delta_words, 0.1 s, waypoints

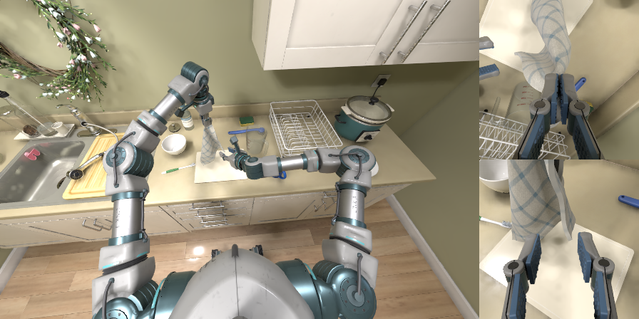R -62 592 469, -53 46 71, 79 -1 61, 38. L -147 469 536, -4 99 15, -62 -14 78, 2. Base. Head -5 54. Camera 1685, 0 81 58, 100 0 0

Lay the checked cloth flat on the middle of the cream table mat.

R left 4 down 4 away 7 close 8 L left 1 cw 1 close 1 B500500500 E502500
